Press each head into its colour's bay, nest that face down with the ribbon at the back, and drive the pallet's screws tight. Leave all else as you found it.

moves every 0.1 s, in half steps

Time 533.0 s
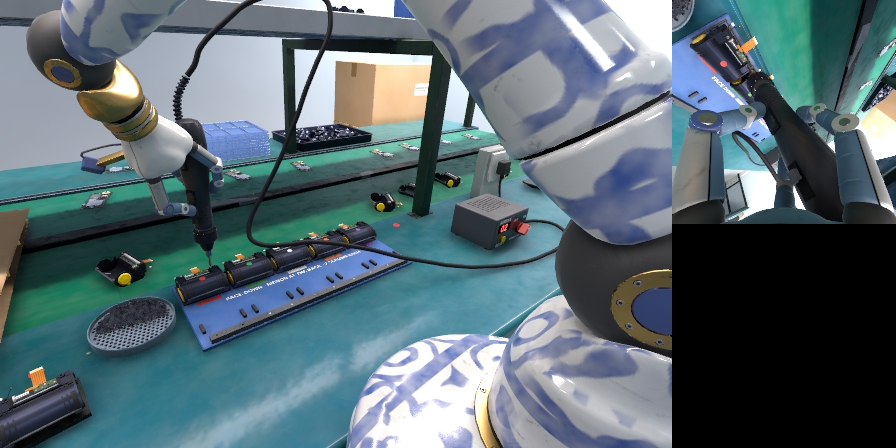C526 R444554383521582553522443579036t500468645i519513646m481513645e502467328

hold
R500508500
hold
hold
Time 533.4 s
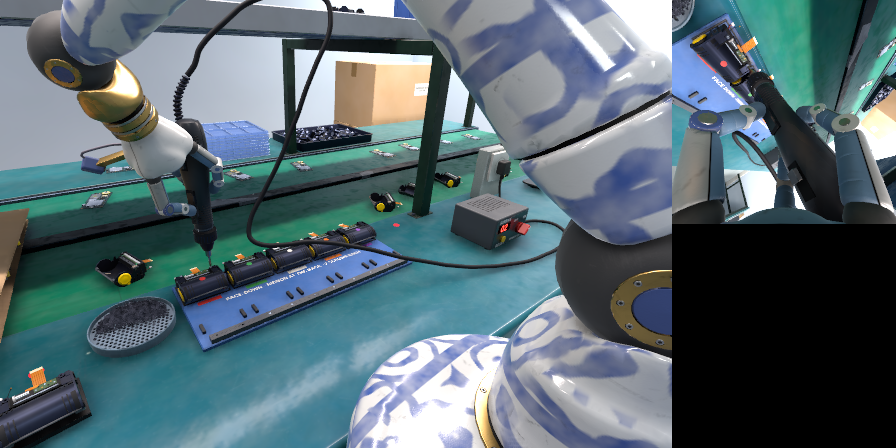C526 R444554383521582553522443579036t500468644i519513646m481513645e502467328

hold
hold
Rm536483474
hold
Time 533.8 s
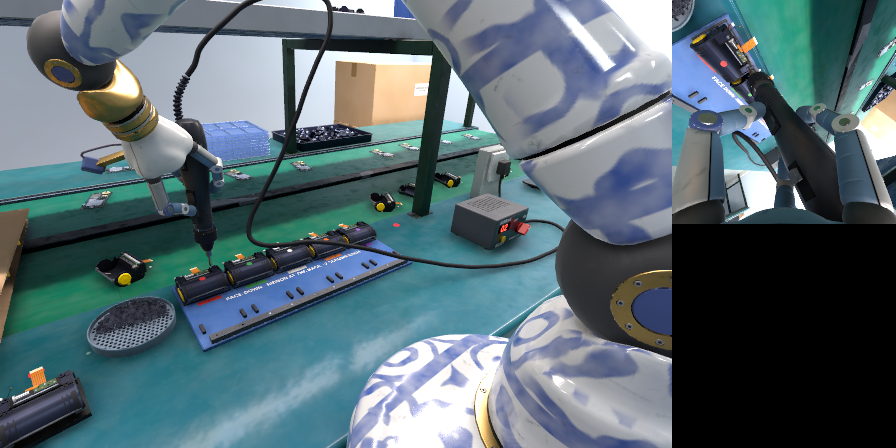C526 R444554383521582553522443579036t500469644i519513646m481514645e502467328

hold
hold
hold
R500484498t500512497i473486484m530486481
R506462494498502498500t500508499i477488488m526489485
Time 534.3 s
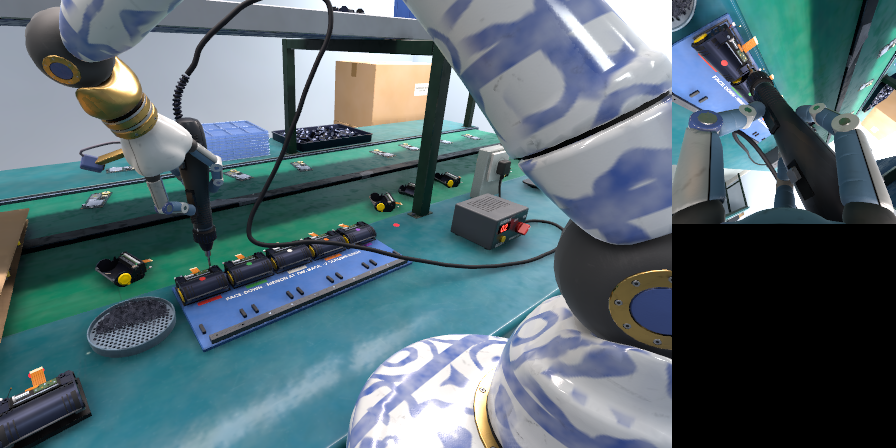C526 R444554383521582553521444580036t500468645i519513646m481513645e502467328

R530460474500506498500t500506499i479491490m523492487
R559474450500508498500t500505499i481493492m521493489
R574490435502510498500t500504499i483493492m520494490
R576500433502510498500t500503499i484494493m518494491
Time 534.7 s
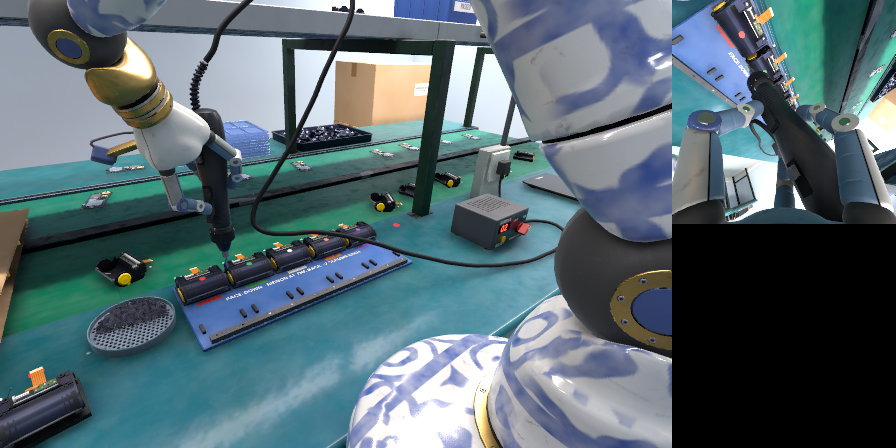C526 R456548373524582552526443578039t500465646i520513647m480513646e510459322

R570510439500510498500i485494493m517494491
R562518446498508498500t500503500m516494492
R555522454500508498500i486495494
R545522461500506498500t500503500m515495493
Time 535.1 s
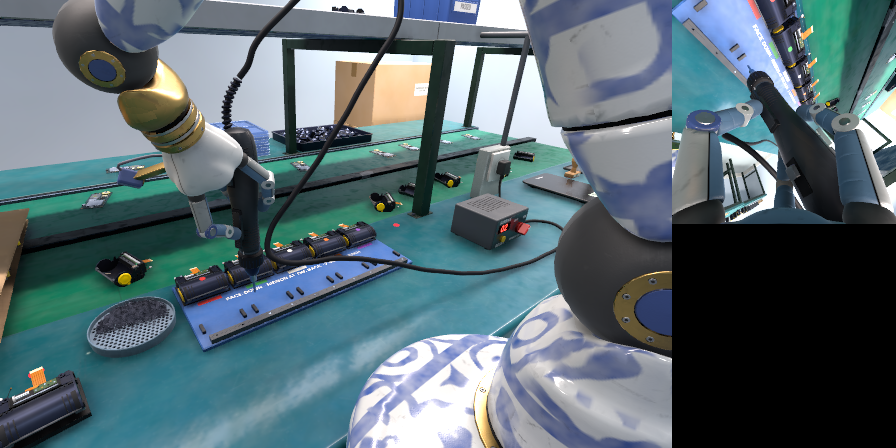C526 R469553363527582551530443576040t500464646i520513647m480513646e516454316

R534518470i487495494
R523512478498504498500
R511504489m515495493
R504500496
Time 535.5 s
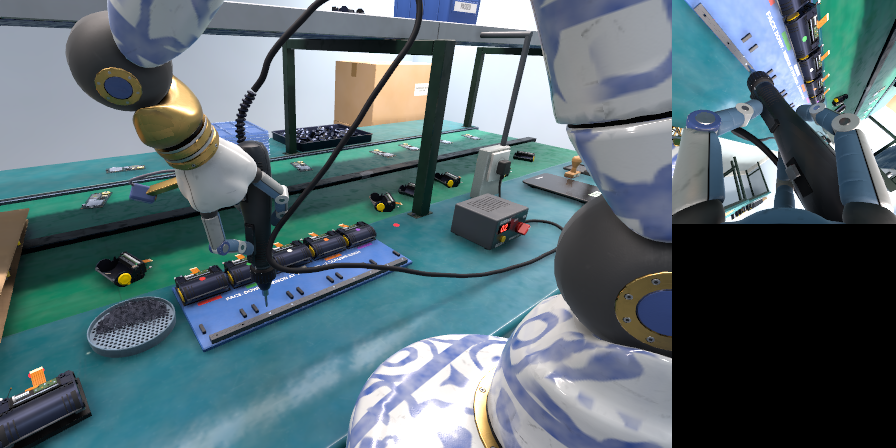C526 R473555359528582550531443576040t500464646i520513647m480513646e518453314

R502498500
Rt500508498i486491494m513491494
hold
hold
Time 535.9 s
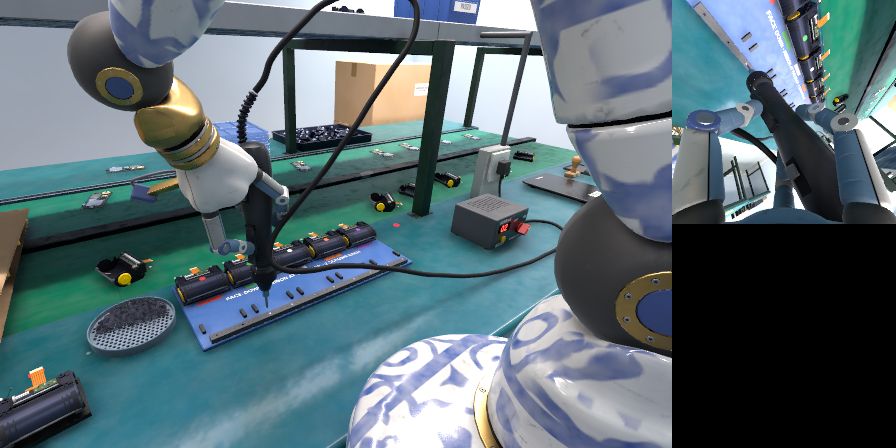C526 R474555359529582549531443576039t500464646i520512647m479512647e518453314

hold
hold
hold
R502502502
R504506502
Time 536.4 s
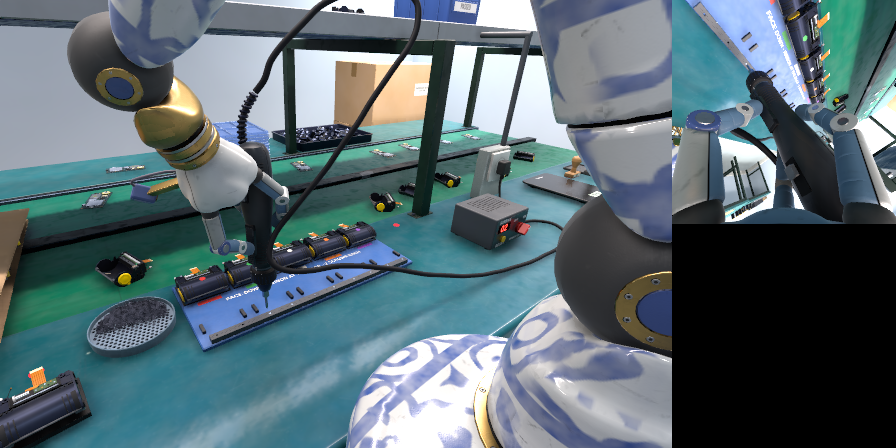C526 R474555359529582549531443576039t500464646i520512647m479511647e518453315

R504510502
R502510500
R502508500
R500504500
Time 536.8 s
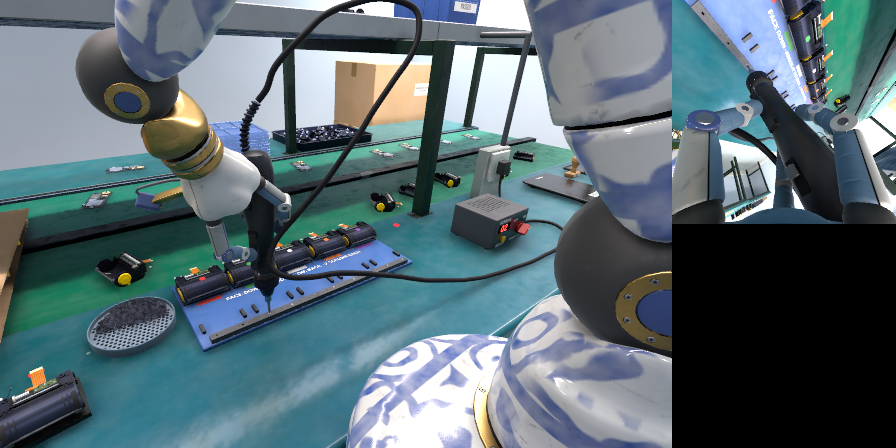C526 R474558359529582549531443576039t500464646i520512647m479511647e517453315

R500502500
hold
hold
R500500500
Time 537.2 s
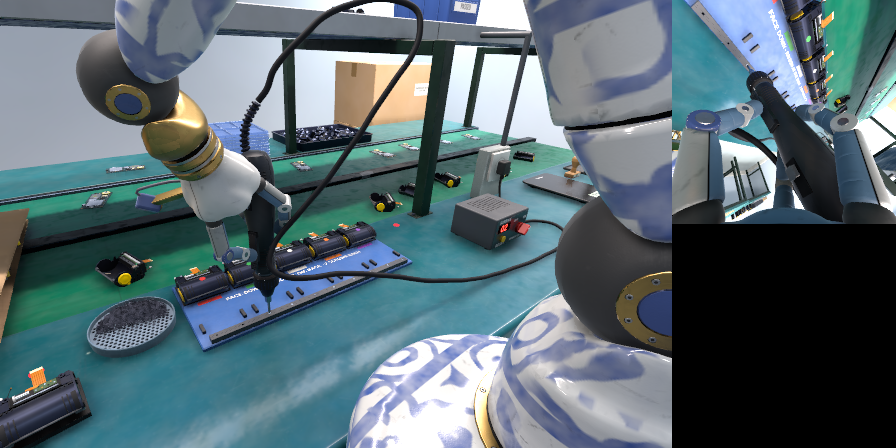C526 R474558359529582549531443576039t500465645i520512647m479512647e517453315

hold
hold
R498488504
R495472508502498500500
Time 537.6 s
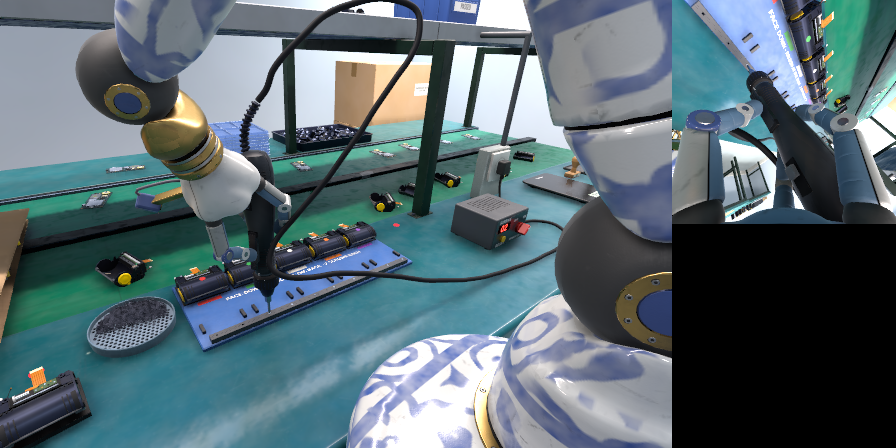C526 R474558360529582549531443576039t500464646i520512647m479512647e517453315

R480458527
R465454547502496500500e497504520
R452462565
R447468574502496500500
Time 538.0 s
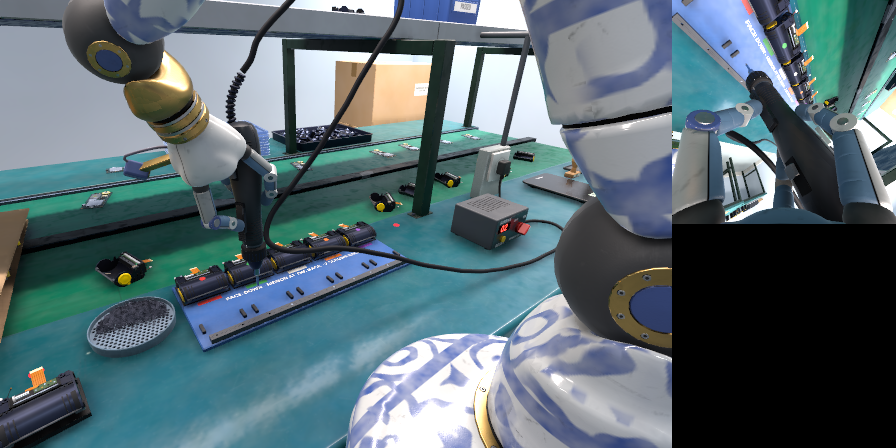C526 R467550369527582550530443577039t500464646i520512647m479511647e516454319

R445480574502496500500
R445490572
R452500565
R462506553
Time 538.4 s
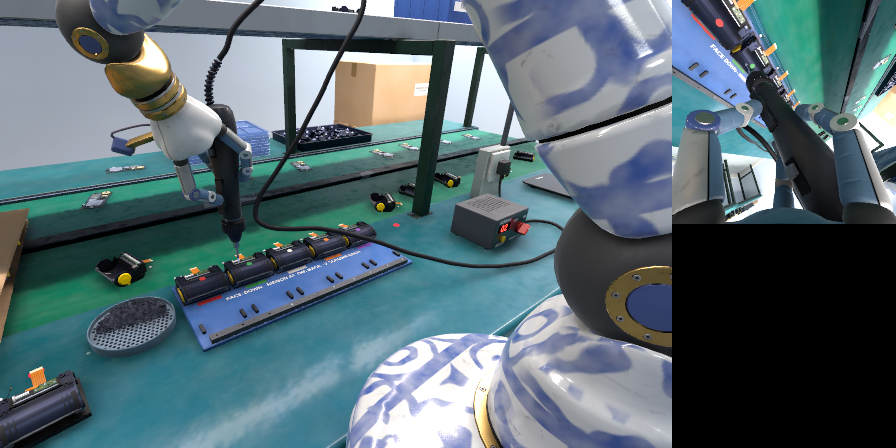C526 R456548383527582550528443577039t500464646i520511647m479511647e509461326

R474508536502498500500
R483510521
R491506511
hold
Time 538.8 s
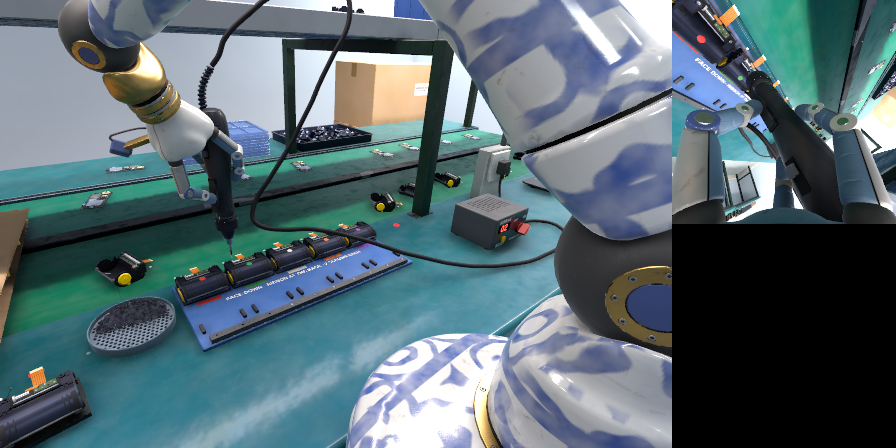C526 R452550389526582551528443577039t500464646i520511647m479511647e505466330

hold
hold
hold
hold
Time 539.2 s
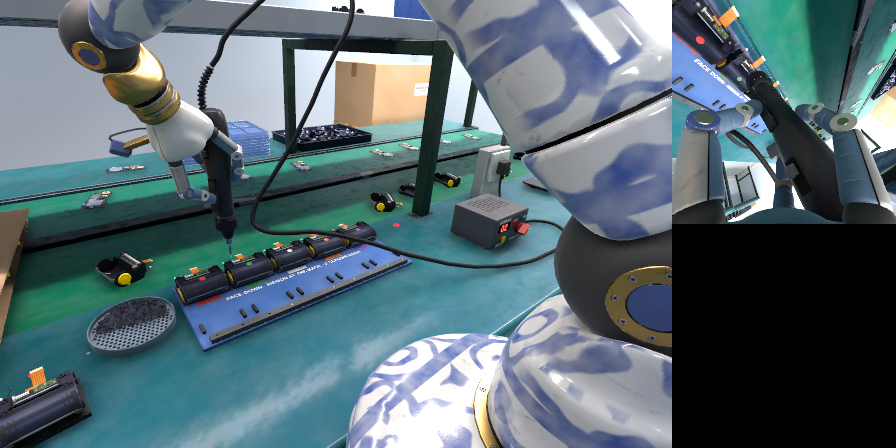C526 R452550389526582551528443577039t500464646i520512647m479511647e505466329

hold
hold
R502498498500500498500
hold
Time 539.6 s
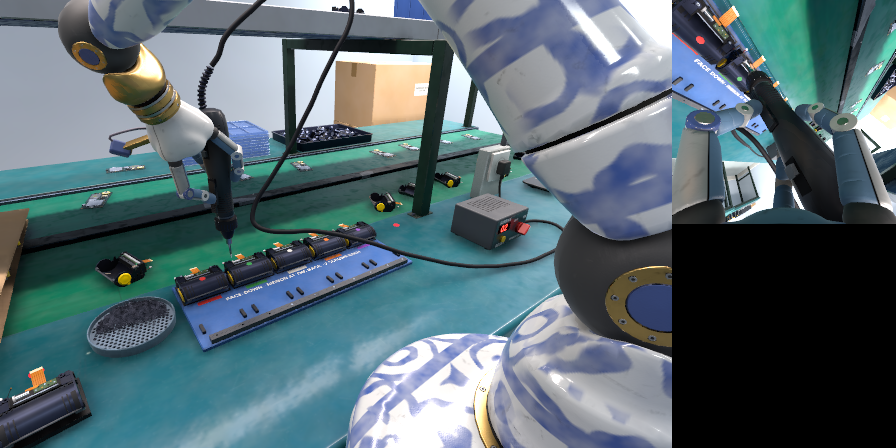C526 R452550389526582551528443577039t500464646i520512647m479511647e505466329

R500496500
R500496500
hold
hold
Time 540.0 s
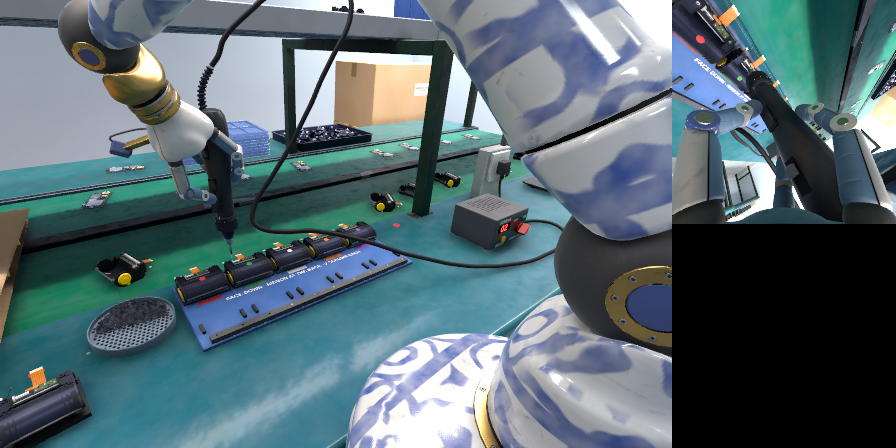C526 R452550389527582551528443577039t500464646i520512647m479511647e504466330

R496500496
R492502495
R492502497
R498500498
